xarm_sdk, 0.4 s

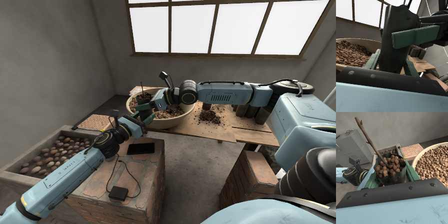R 517 -208 257, 69 63 -35, 67 -74 0, 61. L 508 -226 206, 33 -94 10, -94 -33 0, 59. Camera 94 -51 498, 69 -48 -54, -57 -82 0
right.set_servo_cartesian([516.5, -207.6, 257.5, 179.6, -69.7, 42.8])
right.set_gripper_position(472)
left.set_servo_cartesian([508.1, -226.4, 205.8, 0.8, -84.2, 108.6])
left.set_gripper_position(454)

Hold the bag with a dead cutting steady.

right.set_servo_cartesian([515.7, -207.1, 257.5, 179.6, -69.7, 42.8])
right.set_gripper_position(634)
left.set_servo_cartesian([507.5, -226.1, 206.3, -1.2, -84.0, 110.4])
left.set_gripper_position(408)
